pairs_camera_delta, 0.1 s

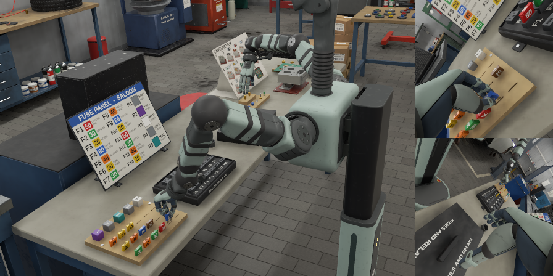R 191 -228 2062, 7 90 44, -39 43 -82, 81, tips 13 -10 103, 18 89 104, 3 90 105, -11 90 102. L -129 251 1502, 6 89 45, 87 18 -47, 3, tips 13 -30 104, 20 -45 106, 5 -46 105, -9 -34 53. Base. Camera 920, -6 -89 -44

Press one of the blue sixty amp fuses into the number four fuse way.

R: position x=+1 y=+0 z=+0 | L: position x=+0 y=-40 z=-12 rotation rx=-0.1 ry=+0.0 rz=+0.0 grip=-3 thumb thumb_x=+2 thumb_y=-17 thumb_z=-7 index index_x=-2 index_y=+9 index_z=-4 middle middle_x=-1 middle_y=+9 middle_z=-4 ring ring_x=+0 ring_y=+0 ring_z=-1
